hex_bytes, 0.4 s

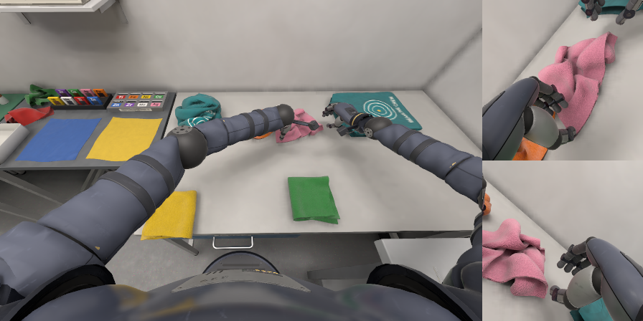R 370 529 567, -12 89 44, -22 -46 86, 32, tips 15 25 124, 21 71 125, 4 72 125, -12 72 122, -28 74 109. L 179 563 521, 2 100 6, -33 6 -94, 32, tips 15 -23 124, 21 -70 126, 4 -70 125, -12 -70 122, -27 -73 110. Base. Head 0 56. Camera 1427, 0 83 56, 100 0 0

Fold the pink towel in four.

8507F0A2379A8067F3A4F80D7FE7FE8008008008008008008008008008008008007FF81795D7DD80A84EA9F800800800800800800800800800800800800800800800800800800800800
